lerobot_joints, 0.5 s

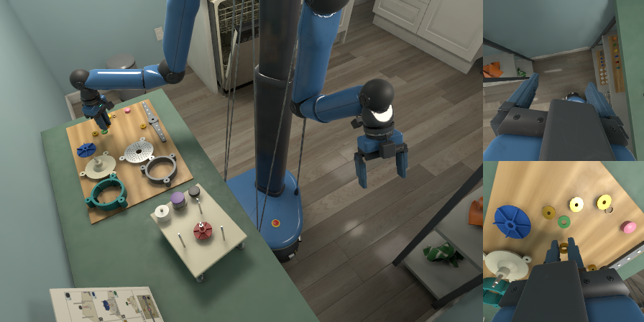R joints 49 11 88 0 -99 25, 363 -538 66, 0 -1 -100, -96 -29 1, 19. L joints 58 -9 145 0 -109 -18, 254 497 267, 24 40 -88, 66 -73 -15, 94. Torso joints 839. Base. Camera 838 447 930, -53 -35 -78, -52 86 -4
{"right_j1.pos": 48.5, "right_j2.pos": 11.5, "right_j3.pos": 87.7, "right_j4.pos": -0.5, "right_j5.pos": -98.9, "right_j6.pos": 24.8, "right_grip.pos": 20, "left_j1.pos": 58.1, "left_j2.pos": -8.8, "left_j3.pos": 145.4, "left_j4.pos": -0.2, "left_j5.pos": -108.7, "left_j6.pos": -18.1, "left_grip.pos": 100, "t1.pos": 839.1, "forward.pos": 0.0, "left.pos": 0.0, "turn_left.pos": 0.0}

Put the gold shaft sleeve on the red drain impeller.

{"right_j1.pos": 30.5, "right_j2.pos": 3.5, "right_j3.pos": 101.8, "right_j4.pos": 0.2, "right_j5.pos": -105.2, "right_j6.pos": 32.1, "right_grip.pos": 0, "left_j1.pos": 58.1, "left_j2.pos": -8.8, "left_j3.pos": 145.4, "left_j4.pos": -0.2, "left_j5.pos": -108.7, "left_j6.pos": -18.1, "left_grip.pos": 100, "t1.pos": 839.2, "forward.pos": -0.1, "left.pos": -0.1, "turn_left.pos": 0.0}
